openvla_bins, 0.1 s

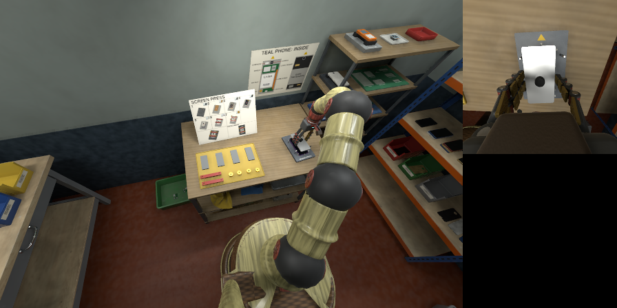R 445 -89 1094, -1 54 84, 95 -26 17, 69. Base. Camera 967, 0 -53 -85

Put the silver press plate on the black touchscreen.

128 128 128 128 128 128 124 128 128 128
